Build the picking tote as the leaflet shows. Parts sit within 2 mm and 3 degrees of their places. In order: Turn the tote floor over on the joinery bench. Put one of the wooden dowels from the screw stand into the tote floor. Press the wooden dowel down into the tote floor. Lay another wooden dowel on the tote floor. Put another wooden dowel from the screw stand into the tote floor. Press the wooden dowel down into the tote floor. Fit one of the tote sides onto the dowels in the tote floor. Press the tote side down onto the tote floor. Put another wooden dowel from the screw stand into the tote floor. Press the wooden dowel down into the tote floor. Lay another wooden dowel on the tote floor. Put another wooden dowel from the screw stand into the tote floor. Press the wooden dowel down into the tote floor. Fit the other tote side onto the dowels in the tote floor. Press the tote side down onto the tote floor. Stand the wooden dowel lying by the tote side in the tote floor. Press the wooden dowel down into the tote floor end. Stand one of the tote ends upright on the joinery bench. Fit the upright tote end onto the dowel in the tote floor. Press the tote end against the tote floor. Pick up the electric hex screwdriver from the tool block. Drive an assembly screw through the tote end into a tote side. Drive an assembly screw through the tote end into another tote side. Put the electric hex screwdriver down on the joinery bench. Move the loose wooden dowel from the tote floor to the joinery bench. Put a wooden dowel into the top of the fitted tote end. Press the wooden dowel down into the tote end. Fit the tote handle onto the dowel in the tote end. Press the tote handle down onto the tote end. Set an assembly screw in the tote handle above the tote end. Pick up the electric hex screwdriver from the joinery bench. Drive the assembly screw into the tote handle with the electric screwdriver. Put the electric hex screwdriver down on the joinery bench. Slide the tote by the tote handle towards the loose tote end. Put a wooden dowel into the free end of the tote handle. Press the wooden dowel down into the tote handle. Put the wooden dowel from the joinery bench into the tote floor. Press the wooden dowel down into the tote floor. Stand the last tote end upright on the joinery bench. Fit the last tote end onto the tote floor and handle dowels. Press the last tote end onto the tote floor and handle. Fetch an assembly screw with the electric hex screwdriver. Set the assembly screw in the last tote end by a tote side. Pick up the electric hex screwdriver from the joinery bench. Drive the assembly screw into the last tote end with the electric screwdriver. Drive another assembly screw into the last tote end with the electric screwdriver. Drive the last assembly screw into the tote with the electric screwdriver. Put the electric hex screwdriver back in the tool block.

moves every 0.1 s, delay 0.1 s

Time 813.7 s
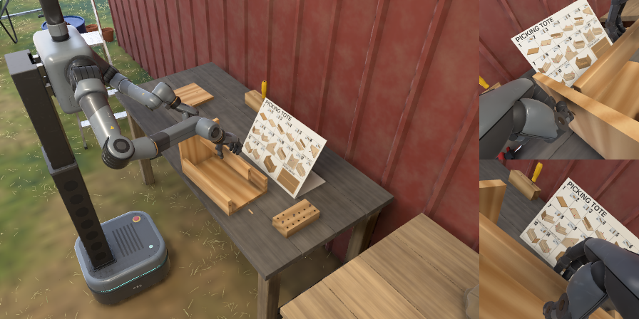C541 R484768567497600505572499569045t516516623i526577624m506577624r485577621e399705493 L443772615508597476403501474000t538437601i525455563m506460565r487462559e339731669

R500472499t500501500 Li500501500
R500470499 Lt500499500
R500479499 Li500501500
R500491500 Li500501500
Lt499498499i500501500
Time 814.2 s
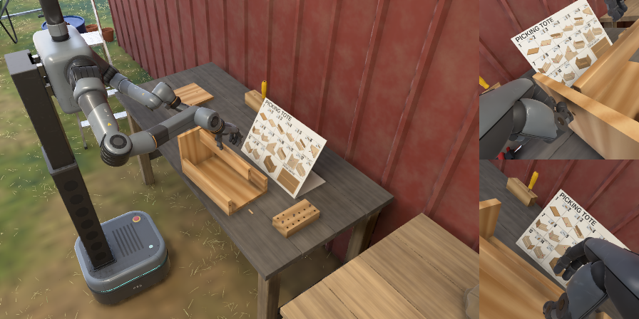C541 R485755566497600504572499569044t517516623i526577624m506577624r485577621e400699490 L443772615508597476403501474000t538437602i525456564m506460565r487462559e339731669

Li500501500
hold
Rt508504501i501506501m500502501 Li500501500
Rt535522497i502525498m500514503r499508501 Li500501500
Rt551543483i505549486m500540500r498524500
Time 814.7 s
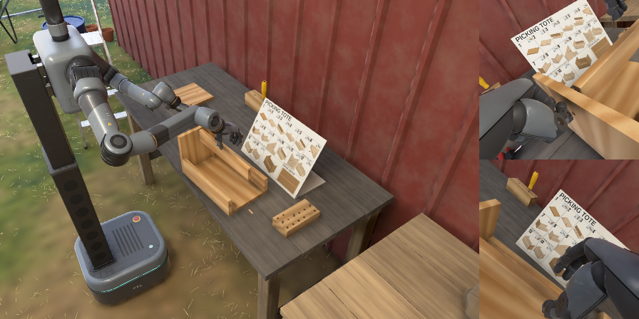C541 R485755566497600504572499569045t522519624i527581625m506578625r485577621e400699490 L443772615508597476403501474000t537437602i525457564m506460565r487462559e339731669

Rt544560466i506553476m500557488r496545492 Li500501500
Rt509565456i504537477m500557475r495553479
R500500500t487547466r496539478
Rt483524483i501506493
Rt491508495i500504496m500505495r499508492
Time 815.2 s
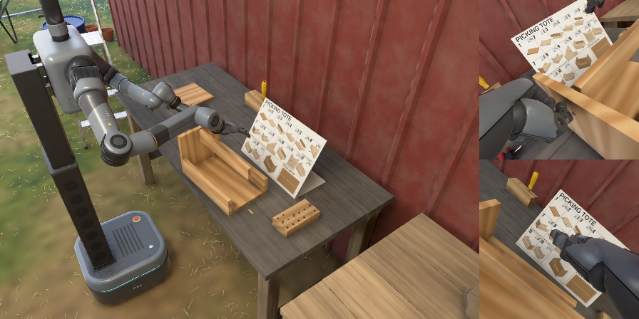C541 R485755566497600505572499569030t564599577i533640600m506650605r479639602e400699490 L443772615508597476403501474000t537437602i525457564m506460565r487462559e339731669

Rt496503499
R503492498503503504500i500501499
R508481495507508508500t499501500
R511474493510511511500t501500500
R510473492510511512500
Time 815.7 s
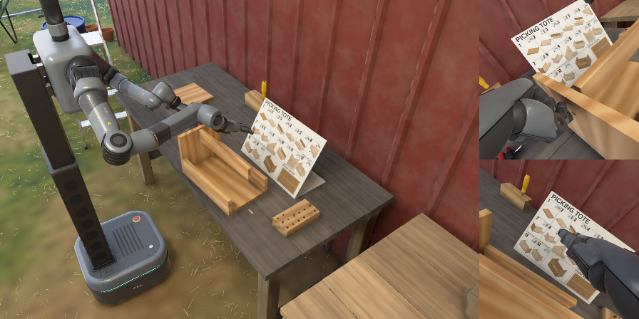C541 R487750565490599512578500563029t559603574i533643597m506653602r478644597e401698490 L443772615508597476403501474000t537437602i525457564m506460565r487462559e339731669

R510473492510511512500
R510474492510511512500
R510476492510511512500t499501500
R510480493510511511500
R510486493510511511500t499500500
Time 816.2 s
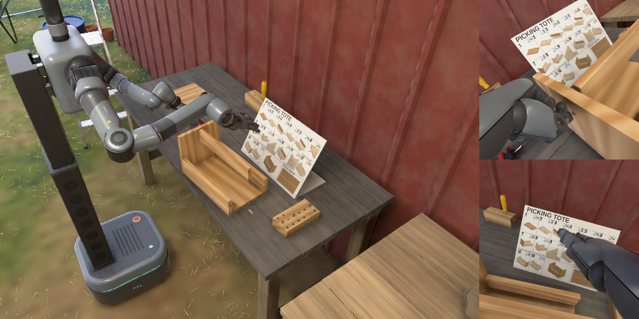C541 R492736561473590534588509546029t560603574i533643597m506653602r478644597e404696490 L443772615508597476403501474000t537437602i525457564m506460565r487462559e339731669

R510492492509511512500
R510498492509511512500
R510505492510511511500t498501500
R509511493510511511500t497501500
R509516493510511512500t500501500
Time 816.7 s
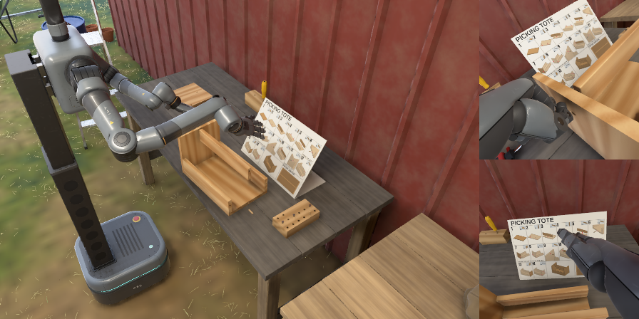C541 R497734558464574556593522530029t559603574i533643597m506653602r478644597e407698493 L443772615508597476403501474000t537437602i525457564m506460565r487462559e339731669

R509522493510511511500
R509529492509511511500t500500499
R509534492509511511500t499500500
R509537493510511511500
R508540493510511512500
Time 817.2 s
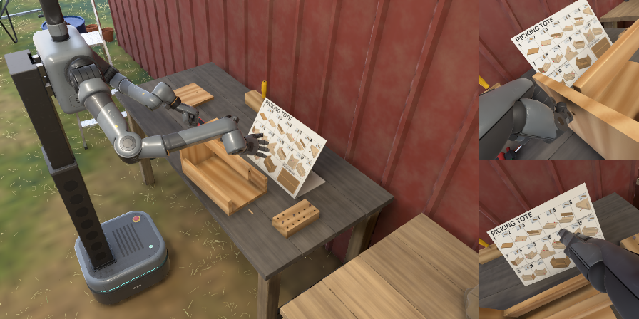C541 R502748555463554576591539516028t558603574i533643597m506653602r478644597e408705499 L443772615508597476403501474000t537437602i525457564m506460565r487462559e339731669

R508541493509511512500
R509541493509512511500
R508539493509511511500
R505528496506508508500
hold
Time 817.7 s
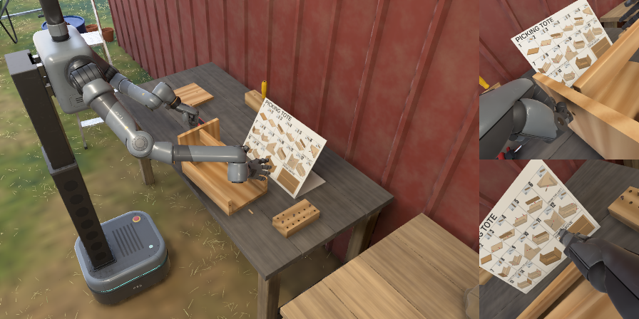C541 R507769552471531590582556508029t558603574i533643597m506653602r478644597e414713511 L443772615508597476403501474000t537437602i525457564m506460565r487462559e339731669

R500501499500501500500
hold
hold
hold
hold
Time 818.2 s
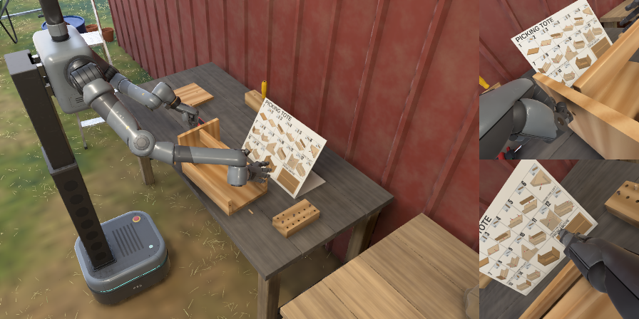C541 R507770552472530591582557506029t558603574i533643597m506653602r478644597e415713513 L443772615508597476403501474000t537437602i525457564m506460565r487462559e339731669

hold
R499500499
hold
hold
hold
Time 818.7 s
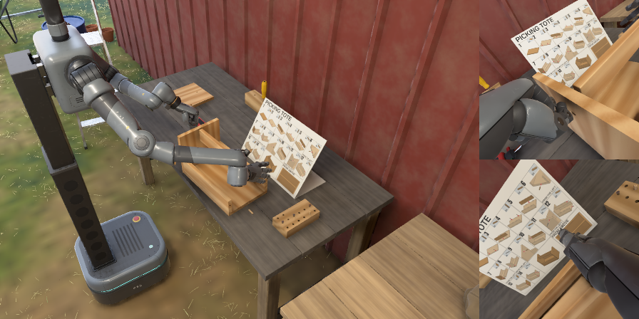C541 R507770551472530591582557506029t558603574i533643597m506653602r478644597e415713513 L443772615508597476403501474000t537437602i525457564m506460565r487462559e339731669

R498501503 L500500498500501501500
R496501506 L501500496501501502500
R495502507
R496501506 L500500499
R495502506501500501500e497500496 Lt500498499
R495501506
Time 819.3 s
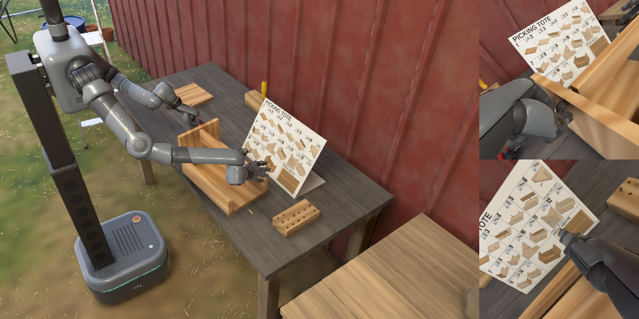C541 R505771554472530591582557506029t558603574i533643597m506653602r478644597e413715512 L443772614506597477403500475000t537437602i525457564m506460565r487462559e341730668

R495500506 L502500497
R495500507 L504500495
R494500507 L505499493
R493501511 L507500491
R492502515 L509500488
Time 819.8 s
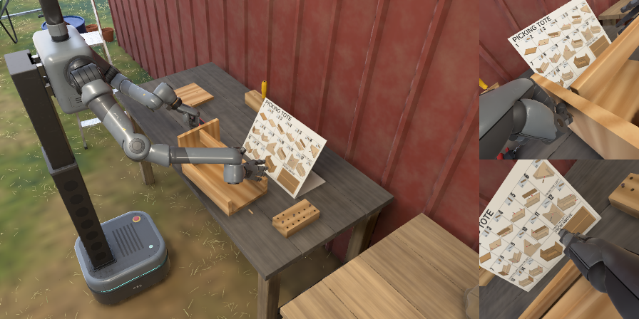C541 R503771555472530591582557507029t558603574i533643597m506653602r478644597e411715510 L444772613506597477403500474000t535439603i525458564m506460565r487462559e341730668

R490502518 L510500486
R489503521 L511501484t503495499
R488503523 L512501482t505493497
R501501501500500500500 L501501501500500500500t507492497
Lt510489496
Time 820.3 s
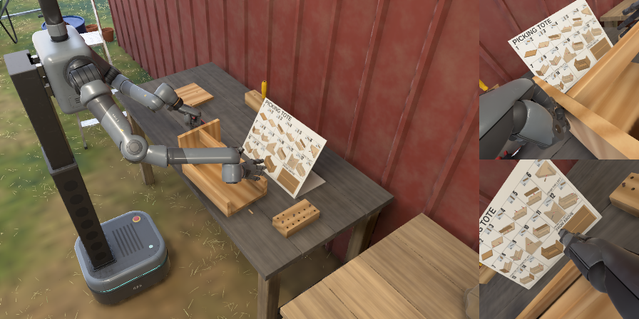C541 R501770555471530591582557508029t558603574i533643597m506653602r478644597e409715508 L446771611507597477404501473000t528443605i525458564m506460565r487462559e343730665

Lt507489494
Lt505490493
Lt505489492
hold
Lt503490492
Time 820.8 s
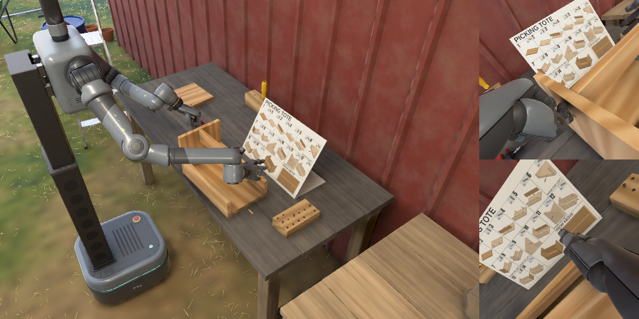C541 R502770555471530591582557508029t558603574i533643597m506653602r478644597e410715509 L445772613507597478404501472000t538437604i525457564m506460565r487462559e342731666

R499501505
R503501503500502501500 L499495495499502500500
R507500501 L494492498499504500500t501492493
R510495495 L490489505t500493493
R512491488500501500500 L488489513t499494493
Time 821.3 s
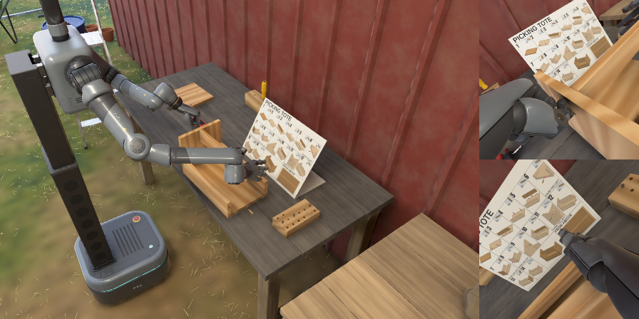C541 R504770555471530591582557507029t558603574i533643597m506653602r478644597e412714510 L444771613506597476403500475000t541433601i525457564m506460564r487462559e341731667

R509492489 L491493511t498500499
Lt498502501
Lt498503502
Lt499503502
R500498500500500499500 L499501502500499501500t499502502
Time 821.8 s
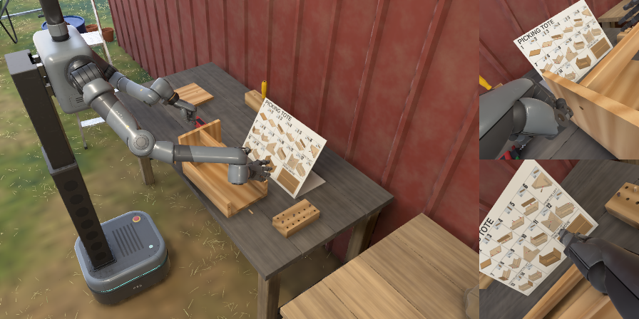C541 R508768551472530591582557506029t558603574i533643597m506653602r478644597e415712512 L440768617506597476403500476000t540434600i525457564m506460564r487462559e338731671

R496486503499495495500 L492505515500493501500
R492472507497489491500 L485510531500486501500t498500501
R490464509495486489500 L480513539499483501500e471506508
R489463509495486488500 L479514540499483501500e471504508
R489464508496486488500 L481514540499482501500e472504505
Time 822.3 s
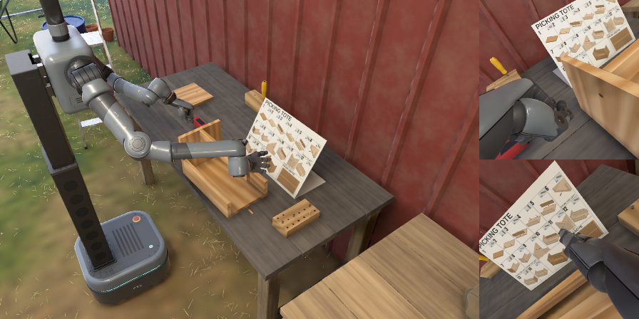C541 R505758553464537586586548515029t558603574i533643597m506653602r478644597e412710507 L435772627508597477409498459000t539436602i525458564m506460565r487462559e330733673

R490465508496486488500 L482514539500482501500e474504503
R491465508496486488500 L482514538500482501500e475503502
R490465508496486489500 L481515539500482501500
R490466508496487489500 L481514540500483501500
R490467508496487489500 L480514540499482501500
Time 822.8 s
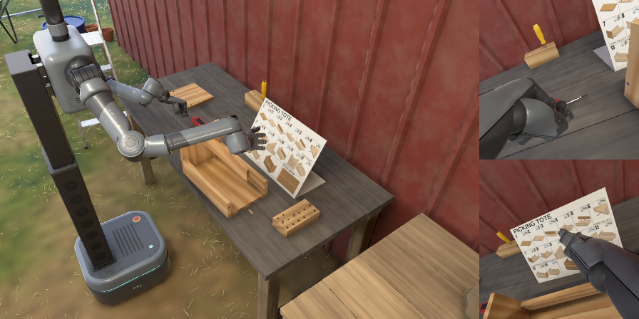C541 R499739557454553571589530535029t558603574i533643597m506653602r478644597e410705500 L425779649514597479427496431000t539436602i525458564m506460565r487462559e315734674

R490472509496486489500 L481514539499482501500
R490476508496486489500 L482514538500483501500e485499501
R490480508496487489500 L482514539500482501500e487499502
R489483509496487488500e501491495 L481514539500482502500
R488486509496486488500 L481513539500482501500
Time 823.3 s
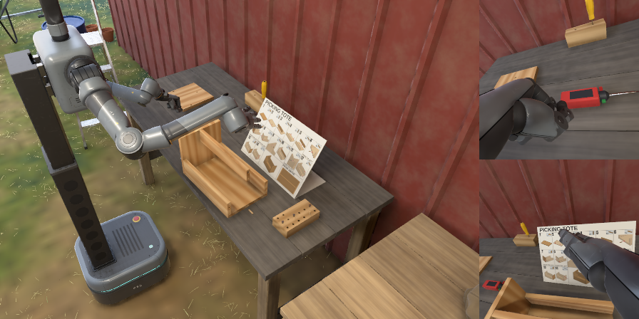C541 R493725561451569554582515555029t558603574i533643597m506653602r478644597e411700498 L414787671519597483454494411000t539436602i525458564m506460565r487462559e305735674

R489490508496486489500 L481513539499483501500
R489494508496486489500 L481514538499483501500
R489498509496486488500 L482514537500483501500
R489503509495486488500 L489508524500489501500e499500501
R488506509495486488500 L496503508500496501500
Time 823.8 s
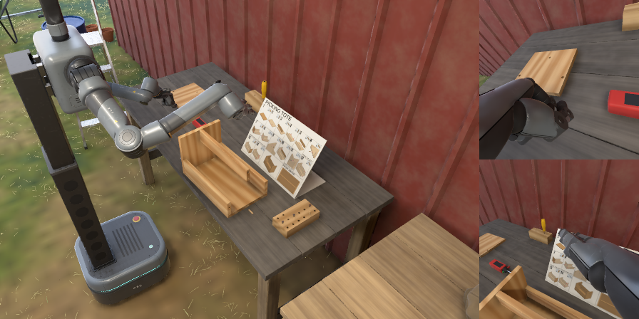C541 R487721565457583536566502575029t558603574i533643597m506653602r478644597e411698497 L404795692522597489486491401000t539436602i525458564m506460565r487462559e300735672

R488509509496486488500
R488512508496486489500 L500500499
R488516508496487489500
R488518509496487488500
R487519509495486488500
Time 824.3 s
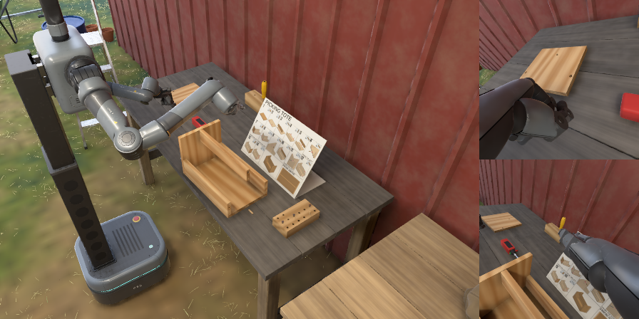C541 R481727569470594518544497590029t558603574i533643597m506653602r478644597e410699496 L403795694521597489489491401000t539436602i525458564m506460564r487462559e300735673

R487519508495486488500
R488519508496486488500
R488519508496487488500
R488519508496487488500
R488519507496487489500
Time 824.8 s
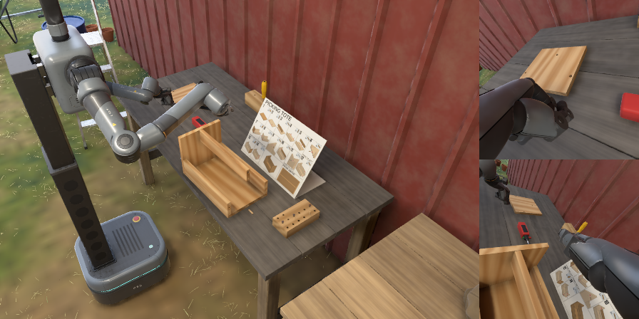C541 R475738573490599505519497598029t558603574i533643597m506653602r478644597e407702495 L403795694521597489489491401000t539436602i525458564m506460564r487462559e300735673

R492512505497491493500
hold
hold
hold
Lt499500499
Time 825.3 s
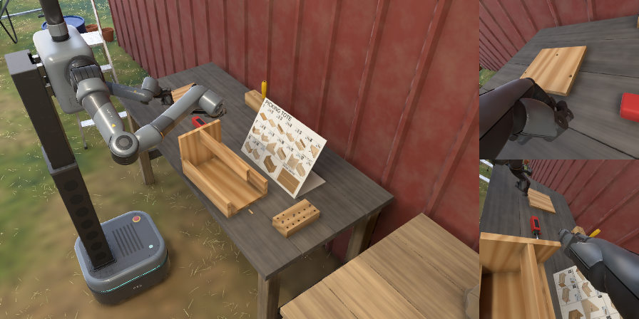C541 R472743575500600500505500600029t558603574i533643597m506653602r478644597e405703495 L403795694521597489489491401000t539436602i525458564m506460564r487462559e300735673

B500500499
B497500493
B491500481
Lt499499500 B484500465
R497499496 L499498497 B479501451
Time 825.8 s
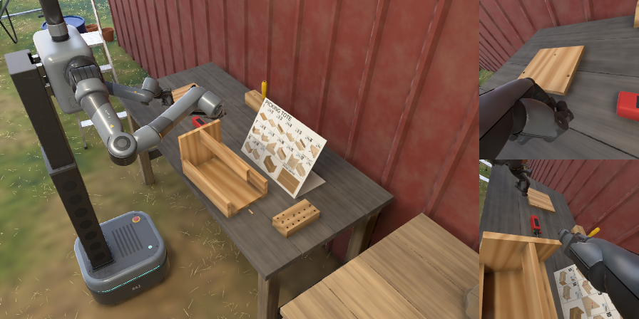C541 R471743572500600500508500600029t558603574i533643597m506653602r478644597e402703492 L404796692521597488487491401000t538436601i525458564m506460564r487462559e301735673

B474501441
R498499497 B470502434
B467502429
B467502426
B468502428
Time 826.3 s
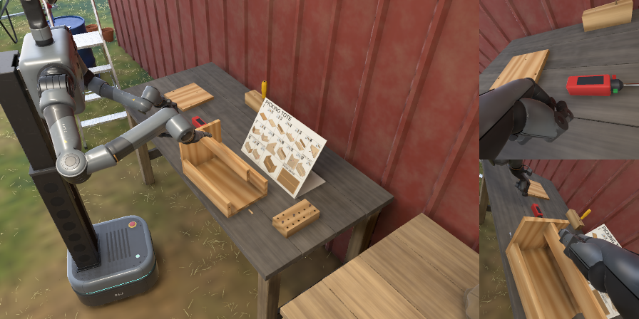C541 R450743532500600500530500595029t558603574i533643597m506653602r478644597e366703471 L412795665518597484465491407000t538436602i525458564m506460565r487462559e308735669

L500499500 B470502433
B472502441
B477502451
L500501502 B483501464
R502500502 B489501478
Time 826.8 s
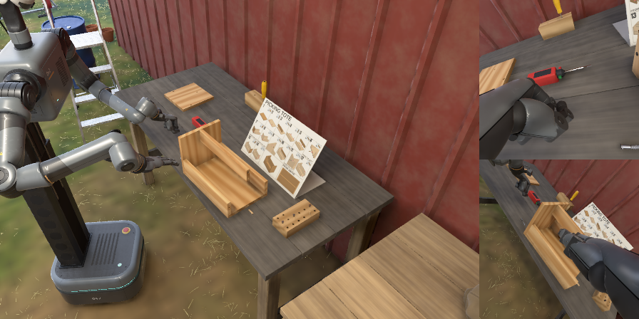C541 R418743496500600501552499585029t558603574i533643597m506653602r478644597e322703457 L414795634514597481444492418000t538436602i525458564m506460564r487462559e314735664

hold
R503501502 L502502502
R503501502
hold
L499499500
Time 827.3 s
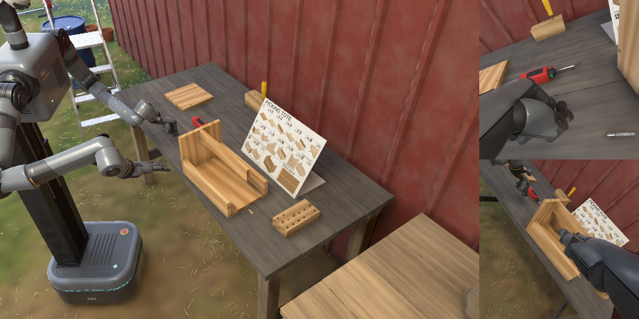C541 R413743492500600500555500583029t558603574i533643597m506653602r478644597e315703456 L414796630513597480441491420000t538436602i525458564m506460564r487462559e314735663

R498499499
hold
hold
hold
L500500500
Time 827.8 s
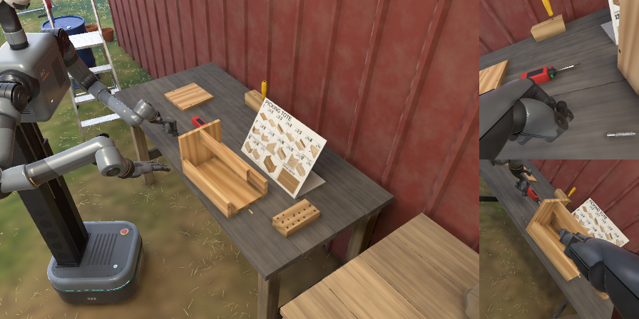C541 R413743492500600500555500583029t558603574i533643597m506653602r478644597e315703456 L414795630513597480441491420000t538436602i525458564m506460565r487462559e314735663

Li500501501
Lt498505506i499505512m500500501
Lt496524518i499499540m500499503r500500501
Lt489550522i501470558m500499505r500499504
Lt483559513i504439549m500498508r500499505
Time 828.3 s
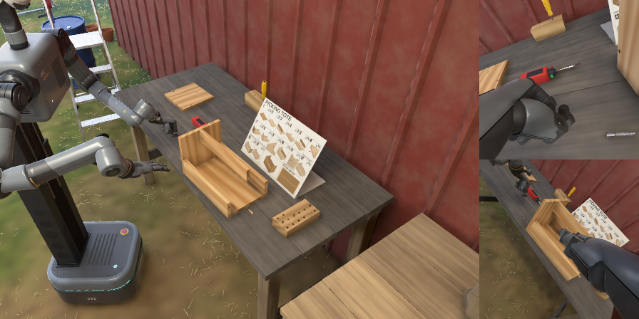C541 R413743492500600500555500583029t558603574i533643597m506653602r478644597e315703456 L414795630513597480441491420000t538447611i524463577m506459566r487462560e314735663

Lt484549502i505440522m500498507r500499505
Lt488530497m500498505r500498504
Lt494514497i501486497m500498502
Lm500499501
hold
